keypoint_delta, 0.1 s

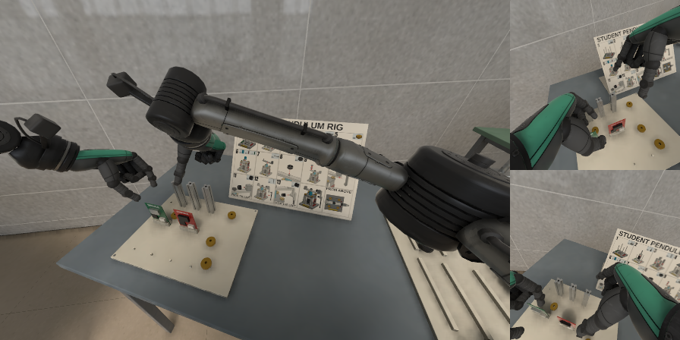R -155 222 343, -39 91 11, 28 1 96, 66, tips 15 -9 124, 15 100 126, 6 43 74, -10 40 66, -21 39 60. L -275 265 312, 41 91 -11, -28 1 -96, 21, tips 15 -22 125, 15 -72 126, 6 -44 74, -10 -40 66, -22 -39 59. Base. Head 6 21. Camera 1210, -1 57 82, 100 3 0

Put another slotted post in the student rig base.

R501526525503499516494499485t500513500i500491499m500500500r500500500l500500500 L504503546502500504499500495t500500500i500500500m500500500r500500500l500500500 B500500500
